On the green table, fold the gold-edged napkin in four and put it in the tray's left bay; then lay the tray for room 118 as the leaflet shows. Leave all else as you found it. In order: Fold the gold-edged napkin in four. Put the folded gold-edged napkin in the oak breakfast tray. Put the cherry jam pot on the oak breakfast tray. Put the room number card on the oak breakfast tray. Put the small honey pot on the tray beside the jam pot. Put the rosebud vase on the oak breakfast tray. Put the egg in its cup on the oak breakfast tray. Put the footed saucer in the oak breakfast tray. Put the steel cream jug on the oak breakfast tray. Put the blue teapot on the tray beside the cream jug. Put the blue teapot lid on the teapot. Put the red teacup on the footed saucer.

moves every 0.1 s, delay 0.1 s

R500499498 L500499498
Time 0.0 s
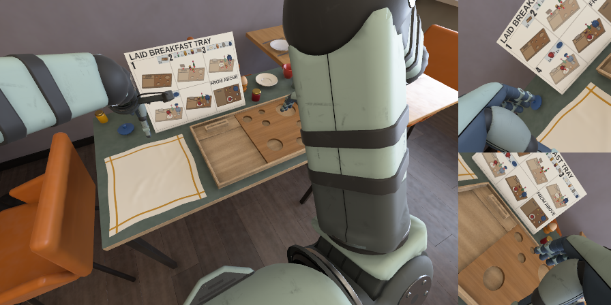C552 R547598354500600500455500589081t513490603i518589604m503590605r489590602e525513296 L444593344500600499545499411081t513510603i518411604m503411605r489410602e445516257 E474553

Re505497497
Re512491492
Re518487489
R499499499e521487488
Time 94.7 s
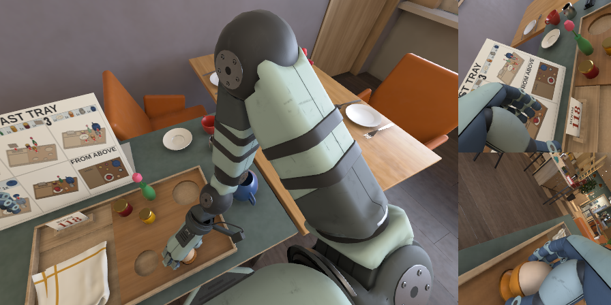C552 R475638271489599495426489433054t513504604i518571606m503571605r489566602e510528304 L387601279500600501477501403046t513490604i518432606m504431605r489431602e384558190 E474553

Rt500498500r500509500
Rt500501500
Rr500502500
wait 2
R502489499 L509497509499496499500t500499500i500501500m500501500r500501500
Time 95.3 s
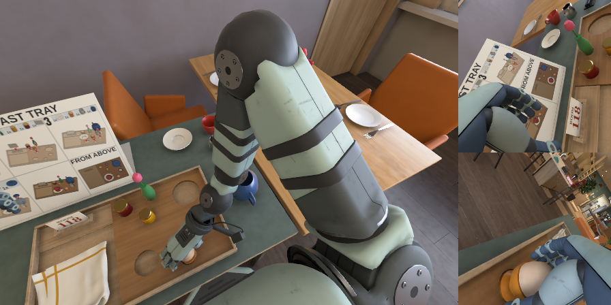C552 R475638271489599495426489433062t513501604i518576606m504577605r489577602e510528304 L387601279500600501477501403046t513490604i518432606m504431605r489431602e384558190 E474553

R502478500 L518495520499493498500
R501470503500501500500 L528493530500490497500
R501469508500503500500t500502500m500498500r500498500 L534491536500487496500
R500479522499509499500t500506500i500496500m500495500r500495500 L537492540500486496500
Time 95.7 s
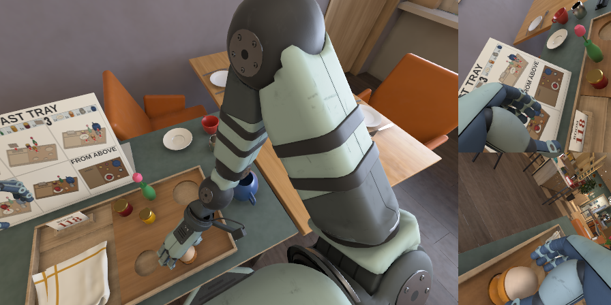C552 R475630272490599495426489434062t513502604i518576606m504577605r489577602e515520299 L393599287503600500486501401045t513489604i518432606m504432605r489431602e384551197 E474553

R499491535498515498500i500493500 L538494541501486496500
R498499542498517497500t500505500i500497500m500495500r500495500 L538496542501486495500
R498502543498517497500t500505500i500497500m500495500r500495500 L537498541501486495500
R498502543498518498500t500501500i500500499m499500500 L535498541501486495500e518483549
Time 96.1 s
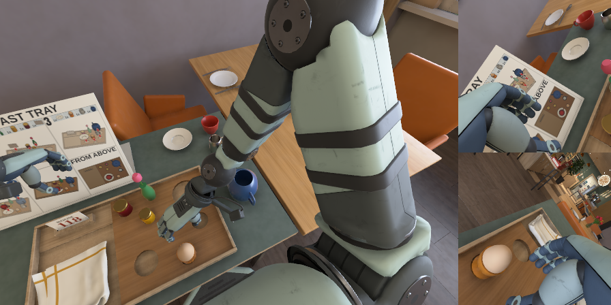C552 R473625285492600495415490449052t513507604i518571606m504572605r489572602e522516299 L409597305510600501507500400045t513489604i518432606m504432605r489432602e388538215 E474553

R498502542498518498500t500506500i500496500m500499500 L532498543502486496500e521488551
R499502542497517498500t500501500i500499500m500498500 L527498546502486496500e524492551
R498502542497517498500m500499500 L522499548502486496500
R498502542498518498500t500507499i500495499m500497499 L518504548502486496500
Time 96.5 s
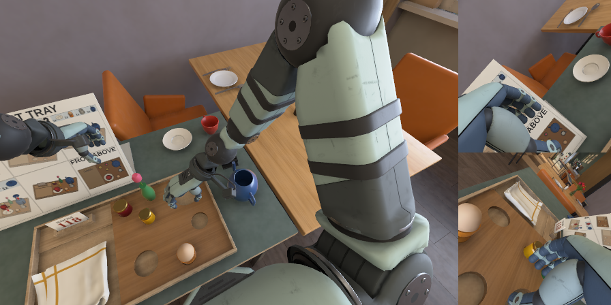C552 R472626304494600493404492474045t513511604i518569605m503569606r489569602e526519305 L422596325516599505528500404045t513489604i518432606m504432605r489432602e397531237 E474553

R498502542498518499500t499500500i500498500m500499500 L516509546502487496500
R498502542497518499500t500499500 L514518538502490497500
R498502542497517499500 L511526530502492498500
R498501542497517499500 L508531523502493498500
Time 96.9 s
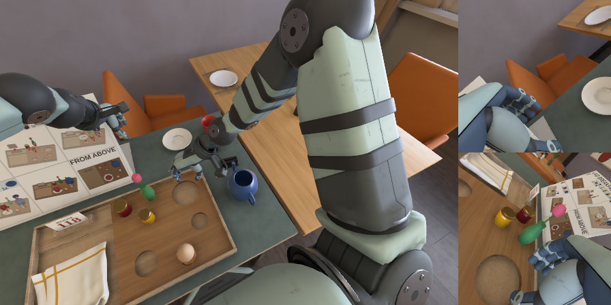C553 R470627323494599490400494501042t512513604i518567605m503568605r489569602e528522309 L429601345520597510546500411045t513489604i518432606m504432605r489432602e409534255 E474553

R498501542497518499500 L507533518502494499500
R498501542497518500500 L507534517501495499500
R498501542497518500500 L507534517501495499500
R498502542497518500500 L507533517502495499500
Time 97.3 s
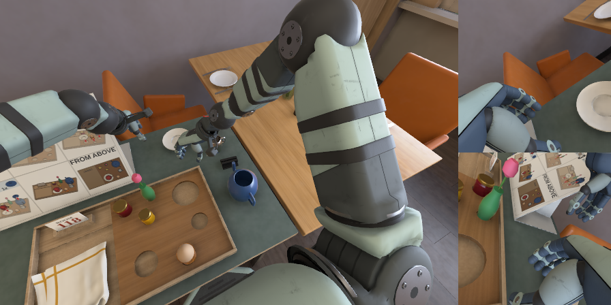C553 R469628342492599486404496527043t513511604i518567605m503568606r489569602e529527314 L432616355521597513554500416045t513489604i518432606m504432605r489432602e415543266 E474553

R497502541498517500500 L506532515502496499500
R498502541498517500500 L505525512501497499500
R498502541497518501500 L504517508501497499500
R498503540497518501500 L502508503
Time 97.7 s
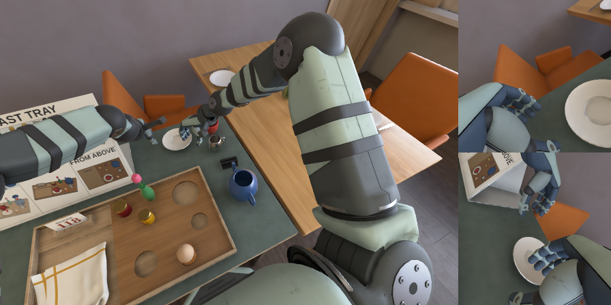C553 R467629358488598484413498549043t513511604i518567605m503568606r489569602e529534318 L435628361522596516559500419045t513489604i518432606m504432605r489432602e420553274 E474553

R498504538498517501500
R498503535498515501500
R499503531498513501500
R499502523499510501500 L500499499
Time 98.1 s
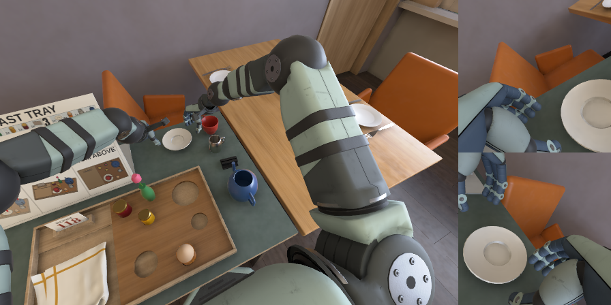C553 R466631378482597483430500572043t513511604i518567605m503568606r489569602e528543323 L435632363522596517561500420045t513489604i518432606m504432605r489432602e421555275 E474553

R499501515500507501500
R500500506500504501500
hold
hold
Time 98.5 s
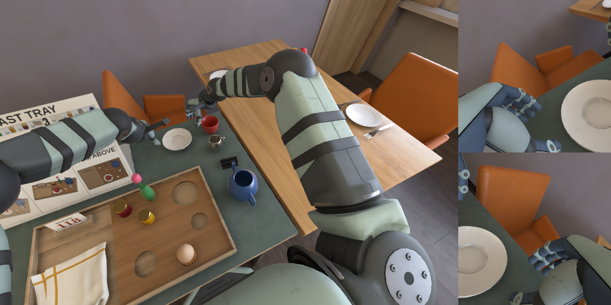C553 R465632386479596483439500579043t513511604i518567605m503568606r489569602e527548325 L435632363522596517561500420045t513489604i518432606m504432605r489432602e421555275 E474553

R500499499
hold
L499499498
hold
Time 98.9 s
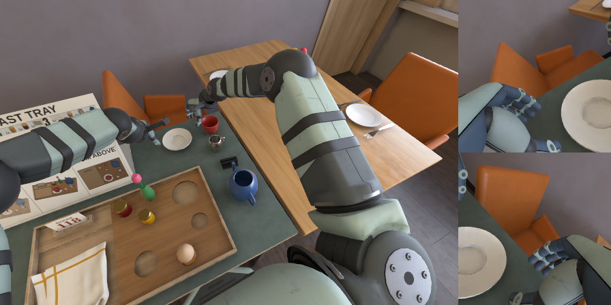C553 R465632386478596483439500579043t513511604i518567605m503568606r489569602e527548325 L435632363522596517561500420045t513489604i518432606m504432605r489432602e421555275 E474553

L499499498
R500499498
hold
hold
R498508498 L501509499
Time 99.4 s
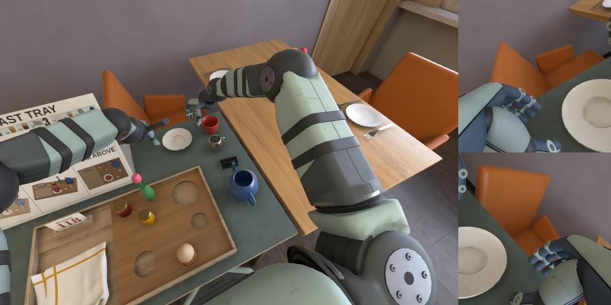C553 R465632386478596483439500579043t513511604i518567605m503568606r489569602e527548325 L435632363522596517561500420045t513489604i518432606m504432605r489432602e421555275 E474553

R496518497 L502519499e501518505
R495524496 L502525499
R495524496 L503526500
R493518494501500500500 L506519501
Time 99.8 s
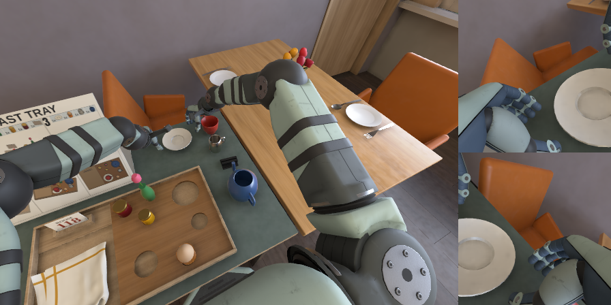C553 R464640385478596483439500579043t513511604i518567605m503568606r489569602e525552326 L436640363522596517561500421045t513489604i518432606m504432605r489432602e421560276 E474553

R492511492 L508512502
R493505492 L507505503
R493501493 L508501504
R494499494 L506499504
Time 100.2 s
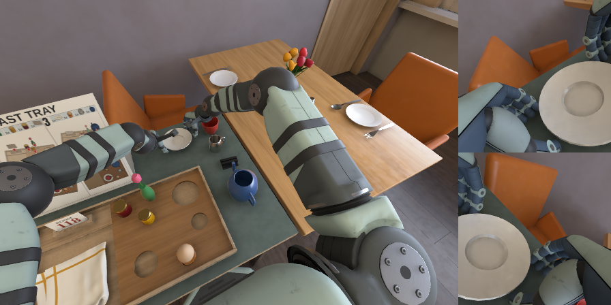C553 R460645382478596484439500579043t513511604i517567605m503568606r489569602e523556326 L439645365522596517561500421045t513489604i518432606m504432605r489432602e424564278 E474553

R494499494 L506499503
L505499501
hold
Rt504501501 Lt504499501
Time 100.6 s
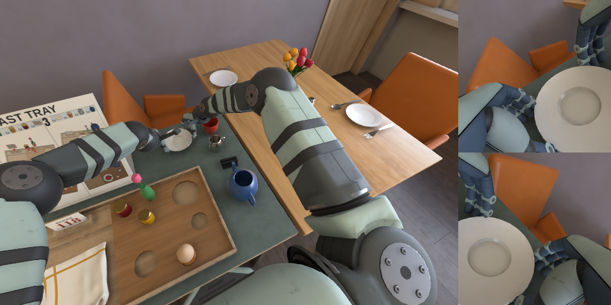C553 R459645381479596484439500579045t509510604i517568605m503568606r489569602e521556325 L440645366522596517561500421046t509490604i518432605m504432605r489432602e427565279 E474553

Rt505501501 Lt505499501
R498497497i501499500 L503497499
R498488496t506502501 L503488498t506498500
R497476494500500500500t507503500 L502476497500501500500t507498500i500502500
R497464488500501500500t505505500i500497500m500498500r500497500 L501464492
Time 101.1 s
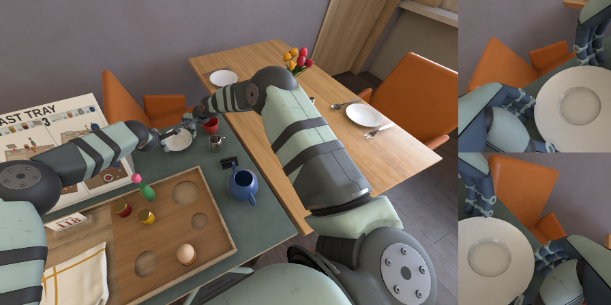C553 R459645381479596484439500579046t509509605i517568605m503568606r489569602e522554325 L440644366522596517561500421046t509490605i518432605m504432605r489432602e427564279 E474553

R496456482500502500500t504512498i500493499m500496499r500494500 L499457486500502500500t508498500
R495453479500503500500t504517498i500489499m500494499 L499453483500503499500
R495453479t504511499i500492499m500497499 L498453483500503499500t508497500
R495454479499502501500t504505500i500497500m500501500r500503500 L499453484
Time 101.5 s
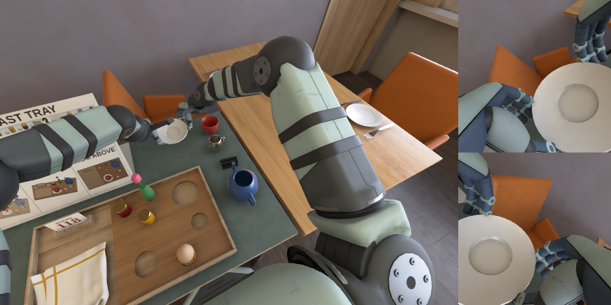C553 R458627376479597485442500581035t509517604i517565605m503564605r489564602e523539319 L439627361522596516558500419045t511490604i517432605m504432605r489432602e421551274 E474553

R495454479499503501500t503499500i500501500m500503500r500505500 L499453484500502500500e490476483
R496453478500503500500t504497500 L499453484500503500500i501502499e490478482
R496454476500502500500t504496500i501501500m500502500 L499454482500504499500e492476480
R494458471500503500500t504495501i501502500 L498458477500504500500t506497500e490477477
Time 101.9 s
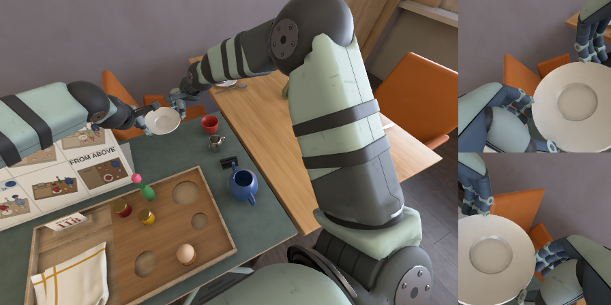C553 R458607369478596486445500584033t509519603i517564605m503565605r489567602e526524310 L437607354522596515556500417045t513490604i517433605m504432605r489432602e416539265 E474553

R493464465499504500500 L496463471500505500500t506496500
R492475458499505500500t504496501m500501500 L494474465500506500500
R492485453500506500500t504501500i500496500m500495500r500489500 L493485460500506499500i501500501
R491492450500507500500t504501500r500488500 L493491458500506499500
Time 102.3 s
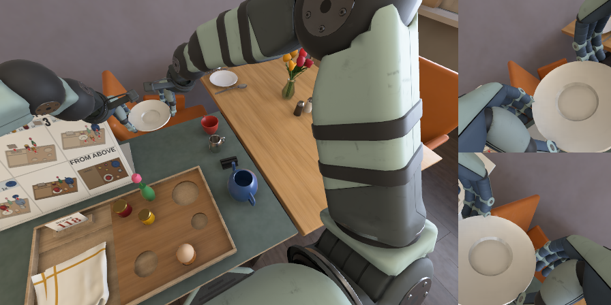C553 R456593355477596487450500587039t508515604i517566605m503566605r489568602e528513297 L435593342523596514549500413044t513489604i518433605m504432605r489432602e409531253 E474553

R491495449500507500500 L493494457500507500500
R491495449500507500500 L493495457500507500500i500501500
R492496450500507500500t505501501e496492471 L493496458500507500500
R492499451500507501500e500495483 L494498458500507500500i499501500
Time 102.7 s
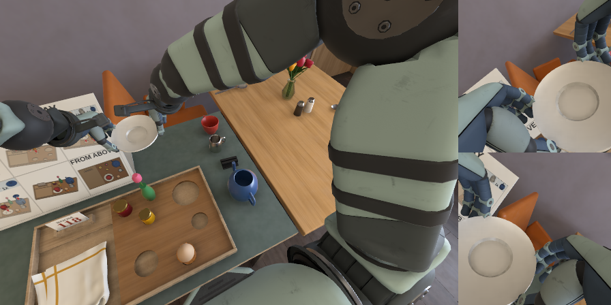C552 R453590335476597490460500591036t508514604i517564605m503561605r489556602e526506282 L431591324525596511540500409044t513489604i519432605m504432605r489432602e399530237 E474553

R492501453500507501500e501498493 L495500460500507500500
R493502457500506500500e497500497 L495503463500506500500
R493504461500505500500e494502499 L496504467499506500500
R495504469500504500500e492503501 L497503474499504500500
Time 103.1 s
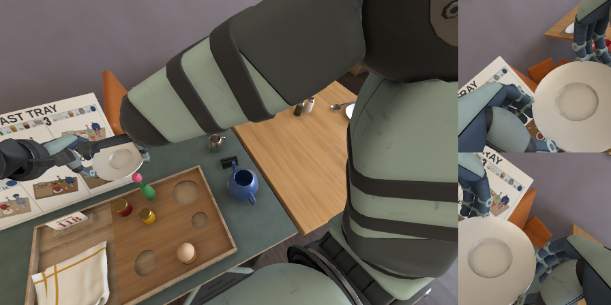C552 R451591316475596492469500595036t507514604i517564605m503561605r489556602e527504277 L427591307526596510531501405044t513489604i517432605m504432605r489432602e391535220 E474553

R496502478500503501500e493503503 L499503482500503500500t507498500
R498501488e495502503 L502501491
hold
hold
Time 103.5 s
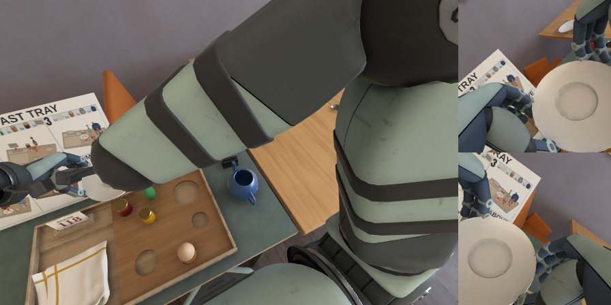C552 R449592307475596493473499596036t507514604i517564605m503561605r489556602e525505278 L426593299526596508526501404044t513489604i517432605m504432605r489432602e388539212 E474553

hold
B499500500
B491502500
Lt506499500 B478506500
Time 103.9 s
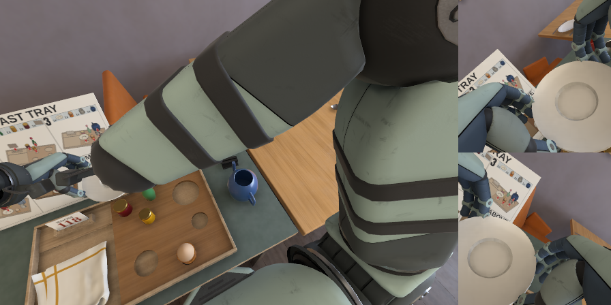C552 R449593306475596493473500596036t507514604i517564605m503561605r489556602e525505278 L426593299526596508526501404044t513489604i517432605m504432605r489432602e388539212 E474553

B463511500
B453513500
B448514500
B450514500
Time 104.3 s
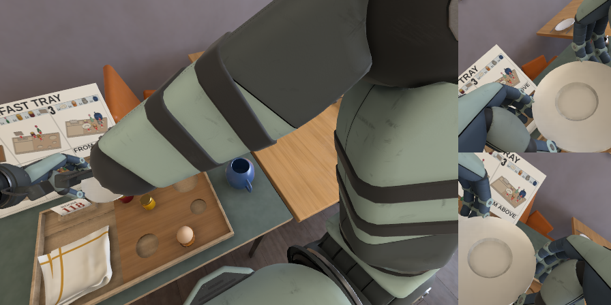C553 R450593305475596493473500596036t507514604i517564605m503561605r489556602e526505276 L426593298526596508526501404044t513489604i517433605m504432605r489432602e388539210 E474553

B458512500
B471508500
Lt507498500 B487504500
Li501500500
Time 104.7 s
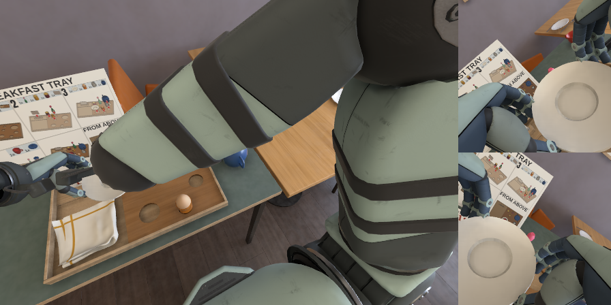C552 R449592307474596494473499596036t507514604i517564605m503561605r489556602e524505281 L426592300526596508526501404044t512489604i517433605m504432605r489432602e387539215 E474553

Li501500499
hold
hold
hold
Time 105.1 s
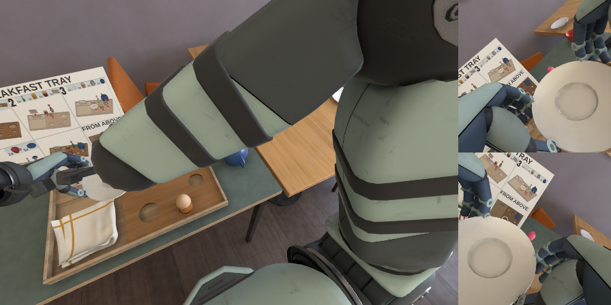C553 R449593306475596493473500596036t507514604i517564605m503561605r489556602e525505277 L426593299526596507526500404044t513489604i518433605m504432605r489432602e388539211 E474553

hold
Li500500501
hold
hold
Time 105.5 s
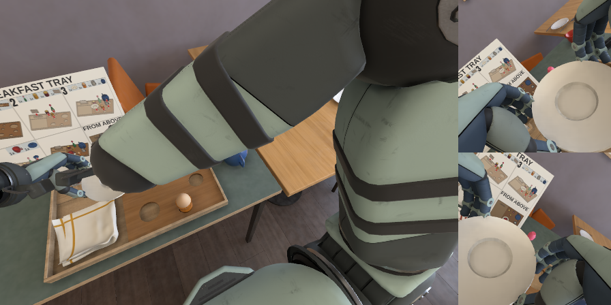C552 R449592307474596493473499596036t507514604i517564605m503561605r489556602e525505279 L426593299526596508526501404044t513489604i518432605m504432605r489432602e388539212 E474553

R500508498e493505509 L503509499
R500520498500501500500e487510517 L504520499
R500532500e479515517 L504532501t506498500i500501500
R500540500 L504541501
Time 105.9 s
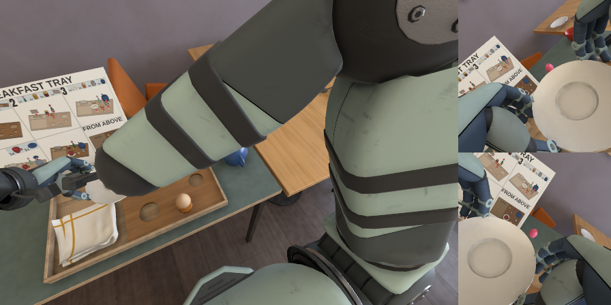C552 R449597307475597493473500596036t507514604i517564605m503561605r489556602e522507282 L426597299526596508526501404045t513489604i518432605m504432605r489432602e387541213 E474553

R500544500e471522517 L505544501500501500500
R500544499500501501500e471527521 L505544500
R501544499e471529516 L505543500
R501543499e473531516 L505542500t505498500
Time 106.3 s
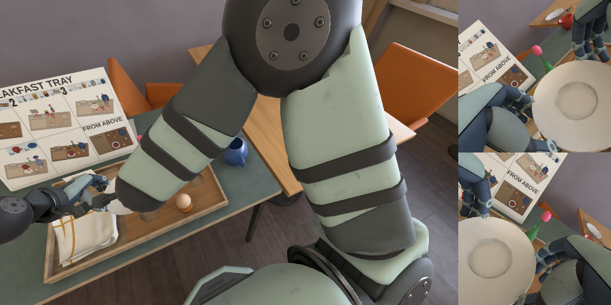C552 R450613307475597493473500596036t507514604i517564605m503561605r489556602e512516289 L427613299526596507525500403045t513489604i518432605m504432605r489432602e384548218 E474553

R501538499e478535523 L505538500
R500533499500501500500e483536526 L505533500i500501500
R500526499e489532522 L505525500500501500500
R500518499e493525516 L504517500
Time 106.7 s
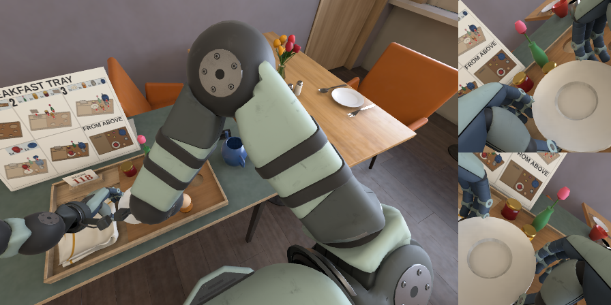C552 R451631306475596493474500596036t507514604i517563605m503561605r489556602e503530298 L427631299526596507525500403044t513489604i518432605m504432605r489432602e382556222 E474553

R500508499501501501500e496515509 L504508499
hold
Li500502500
Lt505499500
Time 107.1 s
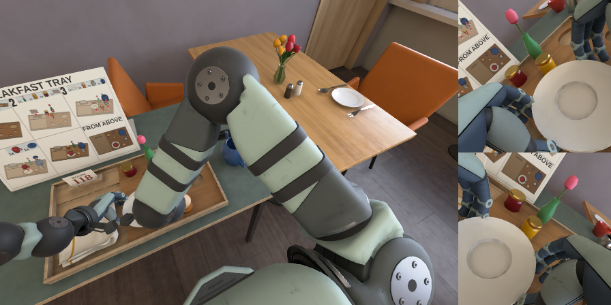C552 R451637306475597494474500597036t507514604i517563605m503561605r489556602e501536302 L428638299526596507524500403044t513489604i517432605m504432605r489432602e382559223 E474553

R500500499 L503499500
R501502498496500500500 L505502499497500499500
R503505497493500500500 L507504498494500499500
R503506498493501500500 L507504499494500500500i501501500
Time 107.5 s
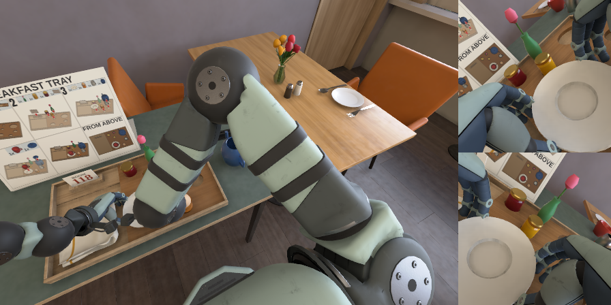C552 R451638306475596491474502597036t507514604i517563605m503561605r489556602e502537304 L428638299527596505524498403045t513489604i517433605m504432605r489432602e382559225 E474553

R503506499495501500500 L507504499495500500500
R501506498497500500500 L505504499
R499506498 L503505499
R499503499 L503503499
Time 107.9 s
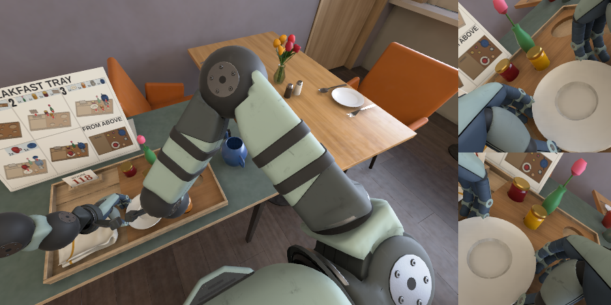C552 R452641305476596484474509596036t507514604i517563605m503561605r489556602e504538307 L429641298527596498524491403045t513489604i518433605m504432605r489432602e383558228 E474553

Lt504498501
L504500500499500500500
hold
R499499499 Li500501499
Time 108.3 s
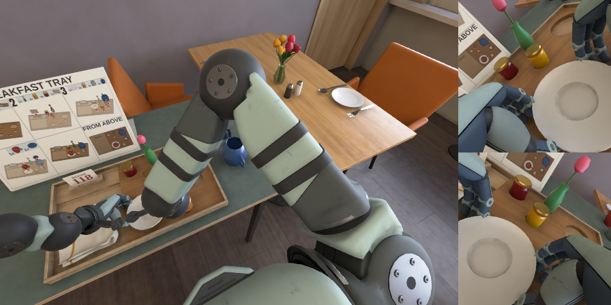C552 R452642305476596484474509596036t507514604i517563605m503561605r489556602e504539308 L429642299527596498525492403045t513490605i518433605m504432605r489432602e383558229 E474553

L503500499500500499500t505497500
R499501499 L503502499
R499503499 L503504499t505497499
R499504499 L504506499
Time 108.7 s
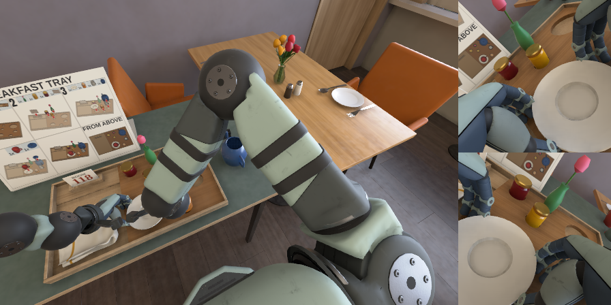C552 R452642305476596484474509596036t508514604i517563605m503561605r489556602e503539308 L429642299527596498525491403044t512489605i518433605m504433605r489432602e383558229 E474553

R499505499 L504507499i500500501
hold
R499505498 Lm499498501r501497501
Lm499497501
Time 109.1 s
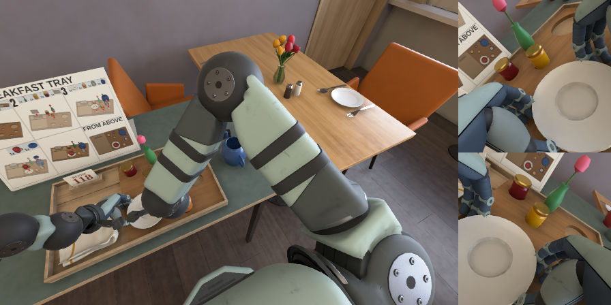C552 R452643306476596485474508596035t508514604i517563605m504560604r490554601e503540308 L428642300526597500525493403043t513489604i518432605m504434605r489434601e383559230 E474553

Lt505498500
R500504498 L503506498m499496501r500496501
R503504498 L501506497t505499500r500496502
R506504499 L498506496r500495502
R508504501 L495506495m499496501
R510503502t503498500i501502500m500504501r500505501 L493505495m499496501r499495501
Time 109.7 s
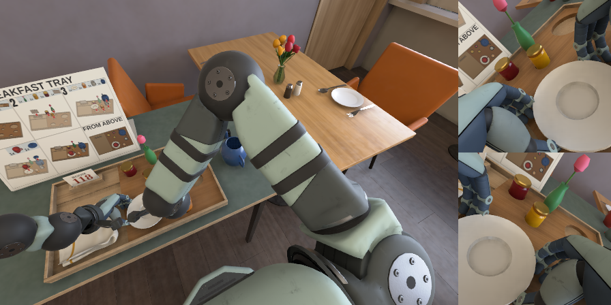C552 R453643306475596485474508596035t510514604i517563605m504560604r490554601e503540308 L428642299527596500524493403043t514488604i518432606m504433605r491434602e383559229 E474553

R511497502i500505500m500508501r500515501 L492499495t500500501r499495501
R510490502499501500500t501500500i500502500m500505501r500509501 L492492496t498500501r499498500
R506484501t500498500i500503500m499505501r499511501 L495485497t496501500m499498501r500502499
R504483500r500505500 L499482497m500501500r500503499
